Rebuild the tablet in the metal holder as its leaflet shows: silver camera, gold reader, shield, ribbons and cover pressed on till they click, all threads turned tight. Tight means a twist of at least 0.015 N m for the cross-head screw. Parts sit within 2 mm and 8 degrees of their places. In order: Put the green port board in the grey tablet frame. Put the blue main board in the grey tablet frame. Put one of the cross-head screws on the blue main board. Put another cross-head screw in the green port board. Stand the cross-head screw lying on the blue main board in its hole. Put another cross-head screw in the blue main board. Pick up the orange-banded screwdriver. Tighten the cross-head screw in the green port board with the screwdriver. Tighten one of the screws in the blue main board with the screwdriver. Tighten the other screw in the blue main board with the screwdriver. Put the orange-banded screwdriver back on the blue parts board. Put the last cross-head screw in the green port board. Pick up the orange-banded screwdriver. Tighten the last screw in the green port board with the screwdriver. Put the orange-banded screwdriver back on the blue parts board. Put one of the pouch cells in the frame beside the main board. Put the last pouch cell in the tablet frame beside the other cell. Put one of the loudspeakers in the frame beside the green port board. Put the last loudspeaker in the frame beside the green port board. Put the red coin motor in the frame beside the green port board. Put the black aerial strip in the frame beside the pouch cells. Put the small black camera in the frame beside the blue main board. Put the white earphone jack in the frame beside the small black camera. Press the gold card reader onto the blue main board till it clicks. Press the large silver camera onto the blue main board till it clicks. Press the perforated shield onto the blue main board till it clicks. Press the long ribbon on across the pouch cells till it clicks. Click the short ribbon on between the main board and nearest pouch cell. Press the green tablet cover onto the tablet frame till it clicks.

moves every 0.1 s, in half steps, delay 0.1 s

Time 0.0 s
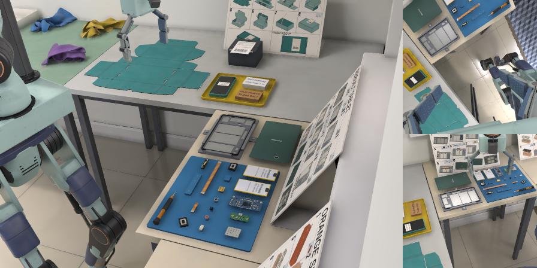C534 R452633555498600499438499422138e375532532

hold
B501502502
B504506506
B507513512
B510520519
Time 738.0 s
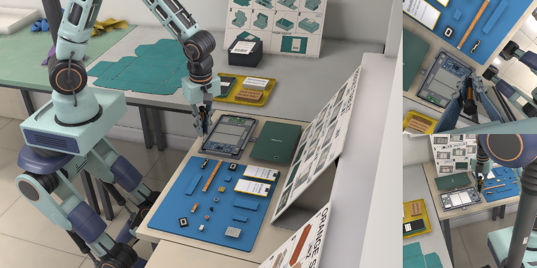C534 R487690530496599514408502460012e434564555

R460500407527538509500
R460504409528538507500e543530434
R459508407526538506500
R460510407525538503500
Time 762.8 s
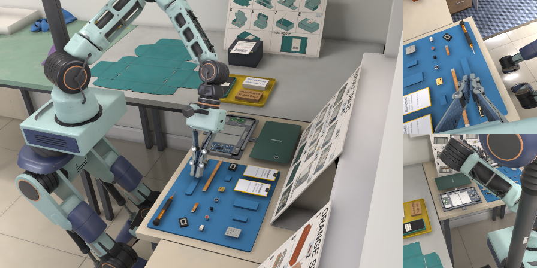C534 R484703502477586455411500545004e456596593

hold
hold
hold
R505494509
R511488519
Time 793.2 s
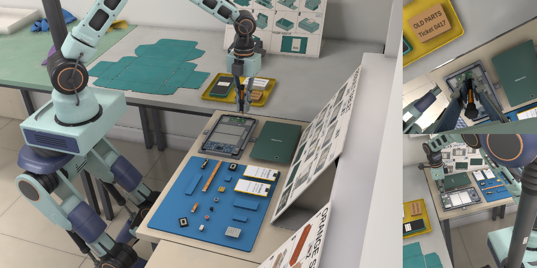C534 R522696573498600494593499464012e450578572

R496498500502392501500e491484473
R496500500500390500500
R496500500500392500500
R495500497500390500500
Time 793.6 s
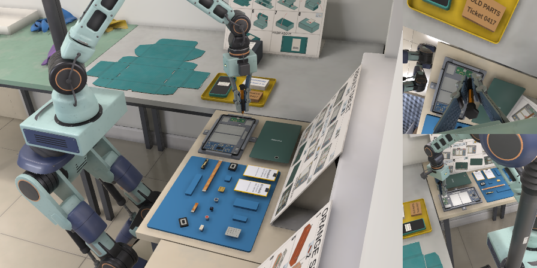C534 R521696573504600494589500545012e448575565

R497500496500398500500
R501498498500438500500
R498500499502478501500
hold
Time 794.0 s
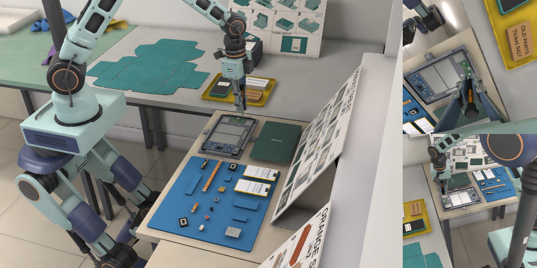C534 R521696573507600496549500587012e448573559

R500500500
R502500501
R501504498
R500508496497500501500
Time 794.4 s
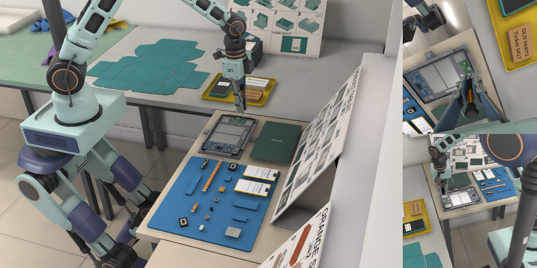C534 R521696573507600497549499587012e448573559

R499510497
R500508500498508499500
R500508500500548500500
R502510501500588500500e506512538
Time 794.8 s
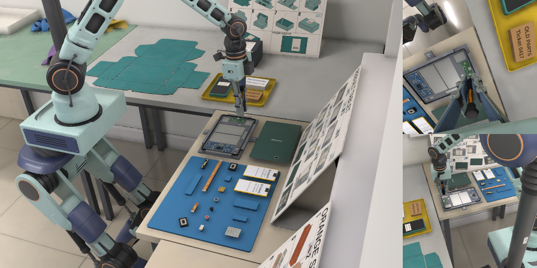C534 R521697572507600495555500583012e449574561

R504510502500606500500e507516546
R504510502500610500500e509516542
R504510500500612500500
R504510500498610499500
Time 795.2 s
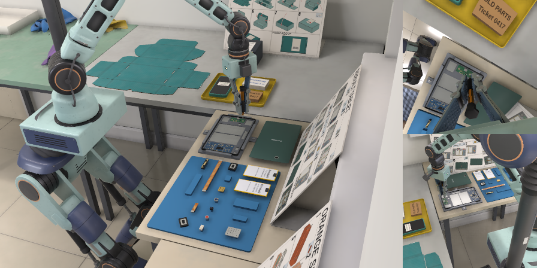C534 R521697573501600493598500519012e450577569

R504510497498610499500
R504510497498610499500
R504510497500612500500e508518529
R503510495498610499500e507518528
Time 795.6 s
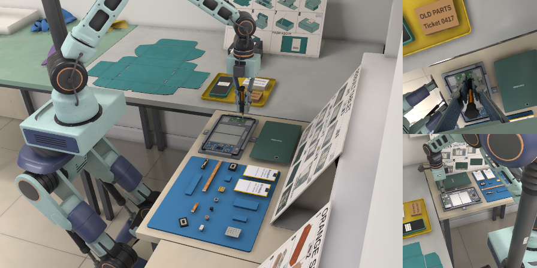C534 R522697573496600495580501440012e452581575

R503510495498610499500e504516524
R501510494498610499500e503514521
R501510494498610499500e503510521
R498510495497610501500e500508522
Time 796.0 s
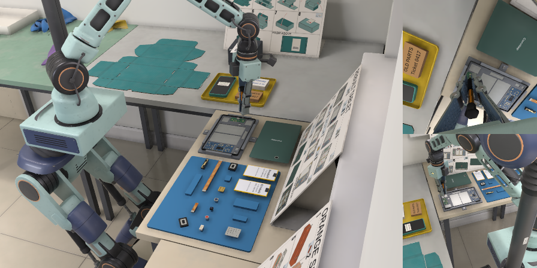C534 R523697572494600501511502401012e452583579

R497512492497612501500e498510523
R497512492497612501500e494510526
R495512493497610501500
R495512493497610501500
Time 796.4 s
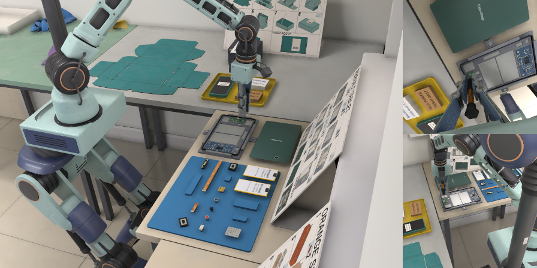C534 R523697571496600507433502426012e451583583

R494512495496612503500
R494512495496610503500
R494512495496610503500e487514545
R495512497497612501500e487518549
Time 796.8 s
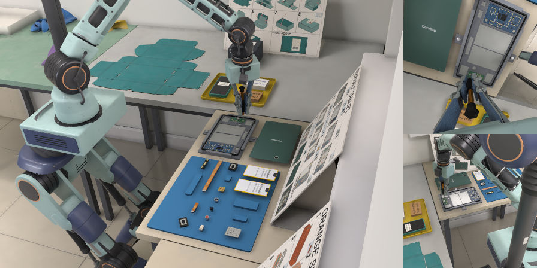C534 R522697570502600508400502499012e448584589

R495512497496612503500e485520548
R496512498496610503500e487526549
R496512498497610501500e486530551
R498512499497604501500e487532549
